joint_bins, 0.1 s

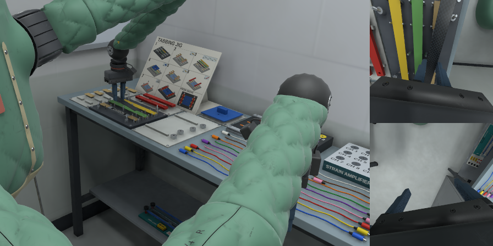R joints 82 30 -79 107 -95 98 -104, 721 -6 1072, 0 0 -100, 0 100 0, 110. L joints 118 46 105 108 -99 -51 -10, 79 898 902, 0 0 -100, -66 -75 0, 24. Torso joints 723. Base. Camera 636 -671 1500, -15 91 -39, 98 19 5

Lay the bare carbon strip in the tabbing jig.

128 128 128 128 128 128 128 255 127 130 130 127 129 129 134 42 128 128 128 128
